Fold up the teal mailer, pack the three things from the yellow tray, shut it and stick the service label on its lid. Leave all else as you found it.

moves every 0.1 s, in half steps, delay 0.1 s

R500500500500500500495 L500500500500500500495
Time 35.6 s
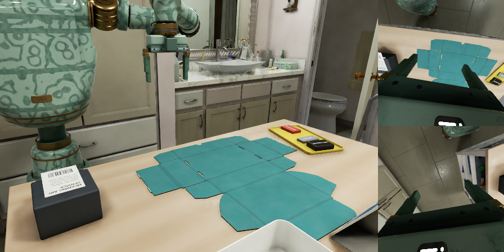C519 R332540363500600500591500542110e267495392 L485531446500600499591500542110e502487516

R508502503499490497500 L493504493497510501500
R521504504497476493487 L482510479493524503490
R542508505496452488500 L465518457488546504500
R562512506493430481490 L451526439482568506490
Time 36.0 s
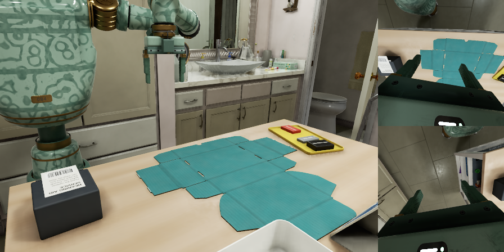C519 R336541364504600499582497557095e268497392 L482533441498600495597503525095e502490513

R576514507492418479500 L440532427479582508500
R579514509490414478489 L437534423478588510489
R577514508490412478500e543556496 L437536423478588510500e472582435
R577516508490412478490e549560497 L436536422478588510490e462586432
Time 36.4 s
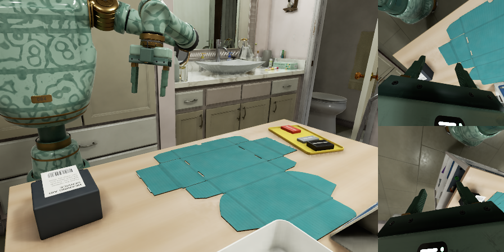C519 R353544365521598501532492594074e276507391 L469540425486598485593508464074e499505500

R577516508492412476500e556558497 L434536421478588510500
R577514508492414476496 L437534423476586508496
R566512508491426480500 L447528434479574508500
R548510506492444486500 L460522451484554507500
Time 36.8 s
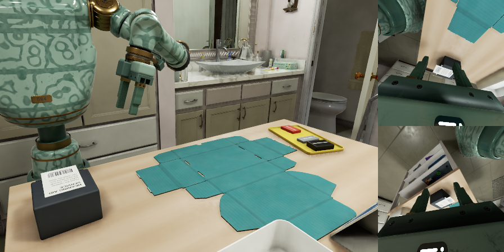C519 R368548367532594513472497596060e288518390 L457547409469594484555503416060e490520485

R527504505496468491500 L478512472491532504500
R510500504498486496500
L498498499
hold
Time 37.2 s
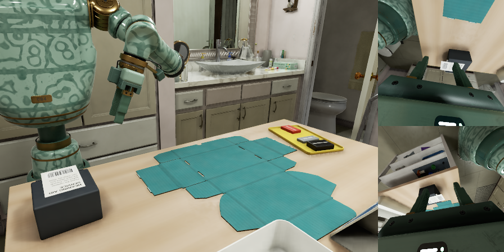C519 R372548368534593516457500590060e292519389 L454549406466593485542500409060e487522481

R500500500
hold
R500498500
hold
Re499508494 L499498502e505508496
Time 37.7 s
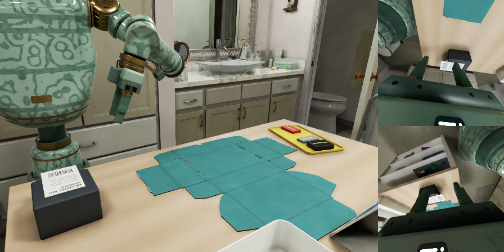C519 R372548368534593516458500591060e292519389 L454549406466593484542500409060e487522481

R499498502e497514489 L500496500e510512492
Re498516485 Le515514491
Re497514482 Le518512490
Re497514479 Le519516488
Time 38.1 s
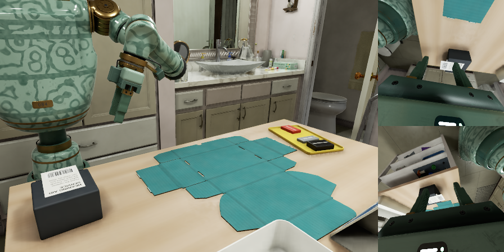C519 R372548368534593516458500591060e291522386 L454548405466593484542500409060e489525480

Re497516479 Le519516488
Re497516479 Le519514488
Re498514480 Le517514487
R499500502e497514482 L499500502e515514488
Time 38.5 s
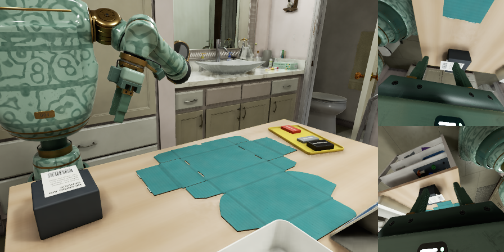C519 R372548368534593516458500591060e291526382 L454548406466593484542500409060e493528477

Re500512486 Le513510491
Re499508490 L500502500e509508494
R500500500 Le505504496
hold
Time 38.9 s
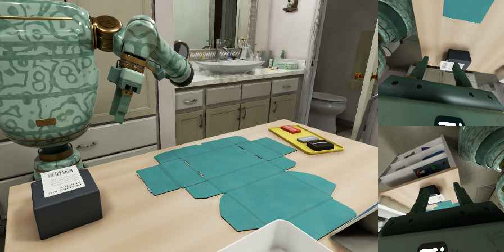C519 R372548368534593516458500591060e291527380 L454549405466593484542500409060e495530475

hold
hold
B500501500
B500506501
B501513502
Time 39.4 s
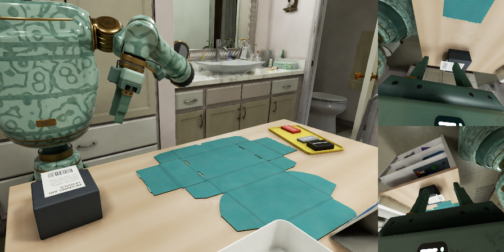C519 R372549368534593516458500591060e292528380 L454549406466593484542500409060e496530476

B501522503
B501530503
B502537504
B502543505
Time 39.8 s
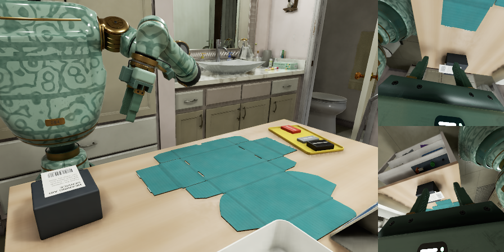C519 R382549372534593516457500590060e304528384 L464549410466593484543500410060e507530482

B502548506
B502554507
B503559507
B503562507
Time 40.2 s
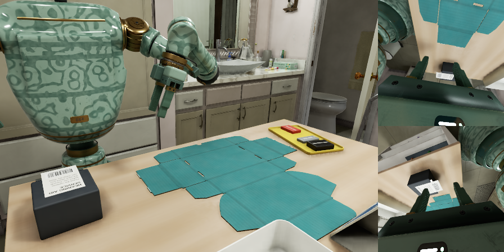C519 R404549380533593517455500589060e326528391 L485549420466593484545500411060e528530493

B503564508
B503566508
B503566508
B503565508
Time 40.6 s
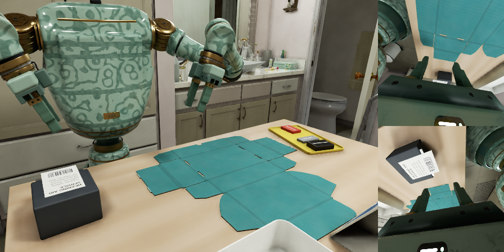C519 R432548392533593517453500588060e354528401 L512549433467593483547500412060e553530507

B503564508
B502561508
B502558507
B502553506
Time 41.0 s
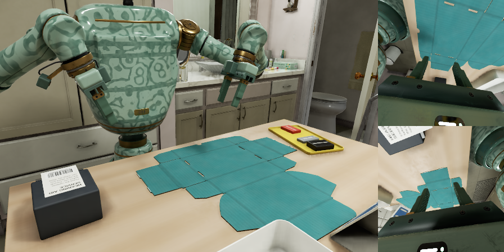C519 R459549403532593518451500587060e380528411 L538549447467593482549500413060e577530522

L497498501 B502547506
B502541505
B502534504
B502527503
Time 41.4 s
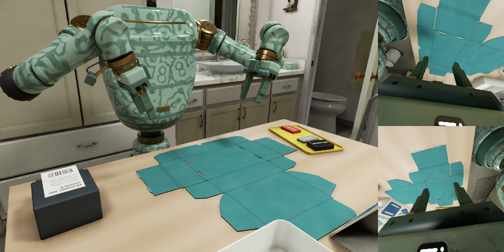C519 R478548413532593519450500586060e398528418 L556549458467593481550500414060e593530531

B501520503
B500511502
hold
hold
